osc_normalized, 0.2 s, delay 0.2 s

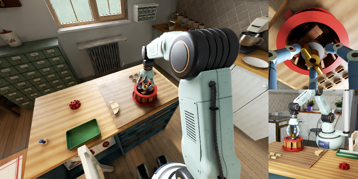R 513 -66 150, 0 0 -100, 90 43 0, 58, tips 0 -36 147, 31 18 147, -34 20 147. Base. Camera 50 184 664, 64 -22 -73, -33 -94 0

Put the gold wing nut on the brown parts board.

[0.009, -0.006, -0.005, 0.000, 0.000, -0.025, 0.39, 0.000, 0.019, 0.000, -0.017, -0.010, 0.000, 0.013, -0.013, 0.000, 0.000, 0.000, 0.000]
